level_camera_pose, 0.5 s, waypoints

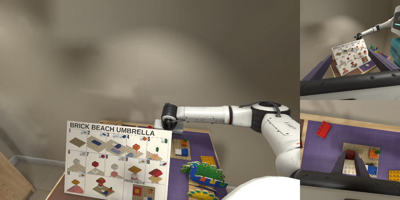R 94 565 499, 6 94 34, 99 0 -17, 31. L -402 242 -7, 59 16 79, 80 -4 -59, 128. Base. Head -37 32. Camera 620, 0 53 85, 100 0 0
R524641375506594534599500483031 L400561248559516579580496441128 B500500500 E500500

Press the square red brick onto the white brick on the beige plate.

R523643375506594534599500483000
